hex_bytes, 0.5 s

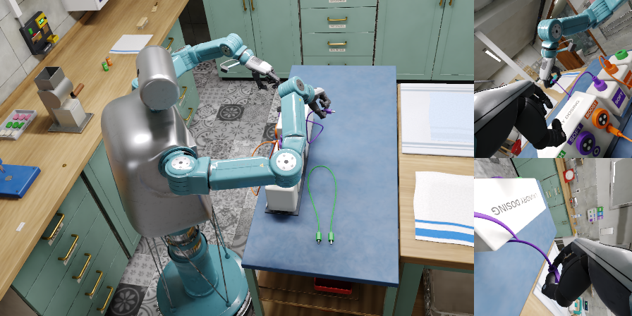R 168 1051 1252, 50 85 -18, 35 -1 94, 4, tips 18 33 106, 19 60 107, 7 45 63. L -23 1026 1398, 29 94 -19, -79 34 51, 14, tips 17 -26 106, 17 -68 107, 6 -44 74. Base. Camera 2158, -10 69 71, 99 15 0

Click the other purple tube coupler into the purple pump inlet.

7FC7F78028128077F2FFF800800800800800800800800800800800800800800800D898008008008008008008008008009C5E534EE
